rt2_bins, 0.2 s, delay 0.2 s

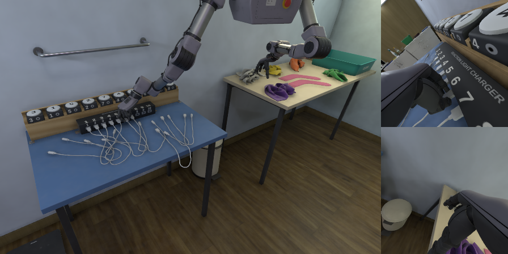R 190 -250 205, 0 0 -100, 100 0 0, 96, tips 15 -12 123, 26 105 124, 5 106 125, -16 106 122, -40 102 103. L 186 662 38, -1 3 -100, 22 -98 -4, 11, tips 15 -34 124, 22 -59 126, 5 -59 125, -12 -43 55, -28 -40 50. Base. Camera -955 790 695, 77 -36 -54, -40 -92 4

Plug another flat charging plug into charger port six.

0 128 128 128 128 128 128 0 128 128 128 128 128 128 128 128 128 128 128 128 128 128 128 131 128 129 128 128 128 255 128 128 128 128 128 128 128 128 128 128 128 128 128 128 128 128 128 128
